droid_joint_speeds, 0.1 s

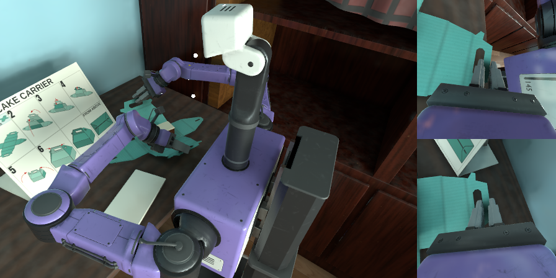R joints 105 77 79 104 89 51 -70, 604 -316 869, 63 42 -65, 78 -33 53, 15. L joints 93 16 91 102 119 74 -44, 275 -142 869, -62 -50 -60, -78 33 53, 15. Torso joints 555. Base. Camera -66 467 1525, 29 -70 -66, -90 -44 7

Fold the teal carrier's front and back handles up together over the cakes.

[0.06, 0.35, -0.01, 0.61, -0.72, -0.40, 0.49, 1.00, -0.01, -0.24, 0.03, -0.54, 0.24, 0.55, -0.03, 1.00, 0.000, 0.000, 0.000, 0.00]
